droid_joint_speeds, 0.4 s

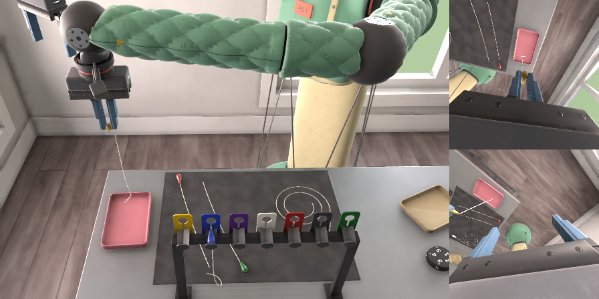R joints 115 47 -102 88 -74 97 -140, 845 -326 403, 0 0 -100, 0 -100 0, 110. L joints 101 10 -92 69 100 -94 98, 902 -108 314, 0 0 -100, 64 -77 0, 12. Torso joints 686. Camera 1308 476 840, -61 -43 -67, -59 81 1

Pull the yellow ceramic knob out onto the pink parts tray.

[0.00, 0.00, 0.00, 0.00, 0.00, 0.00, 0.00, 0.00, -0.01, 0.00, 0.00, 0.01, -0.01, 0.01, 0.00, 1.00, 0.000]
